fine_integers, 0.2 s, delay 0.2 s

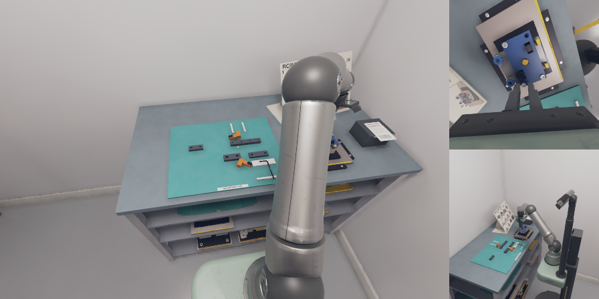R 517 -318 116, 0 0 -100, -94 34 0, 15. Base. Head -9 49. Camera 10 138 660, 65 -10 -75, -15 -99 0
51699,-31788,11633,-18015,25723,34,1469,0,0,0,-1520,8501

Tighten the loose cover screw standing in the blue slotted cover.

51626,-31810,11940,-26800,16396,22,1526,0,9,0,-1541,8491
